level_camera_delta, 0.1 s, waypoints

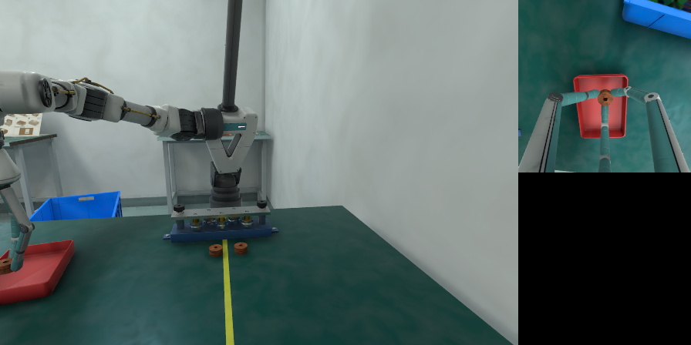R -442 272 442, 0 100 0, -98 0 21, 24, tips 0 -17 199, 17 9 199, -16 10 199. Base. Camera 329, 0 24 97, 100 0 0

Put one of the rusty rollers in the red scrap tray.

R506513501500500500486t500511497i486493495m514492495 B500500500
